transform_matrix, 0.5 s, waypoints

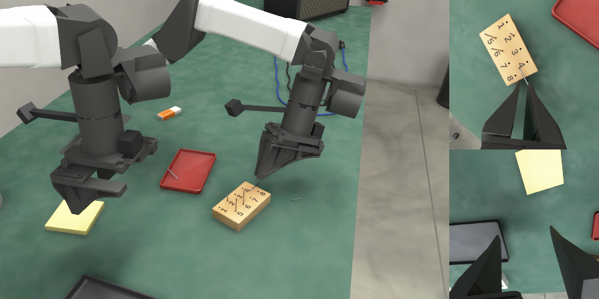R 270 13 114, 2 -3 -100, -10 99 -3, 75. L 476 239 49, -12 -35 -93, -53 81 -24, 13. Camera 632 -357 523, -29 77 -57, 93 36 1
right matrix: -0.994 -0.103 0.022 0.270 -0.104 0.994 -0.031 0.013 -0.019 -0.033 -0.999 0.114; gripper: 0.075
left matrix: -0.842 -0.528 -0.116 0.476 -0.462 0.814 -0.351 0.239 0.280 -0.242 -0.929 0.049; gripper: 0.013

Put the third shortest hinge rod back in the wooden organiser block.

right matrix: -0.994 -0.104 0.022 0.270 -0.104 0.994 -0.031 0.013 -0.018 -0.033 -0.999 0.114
left matrix: -0.431 -0.891 -0.142 0.476 -0.679 0.424 -0.599 0.243 0.594 -0.162 -0.788 0.043
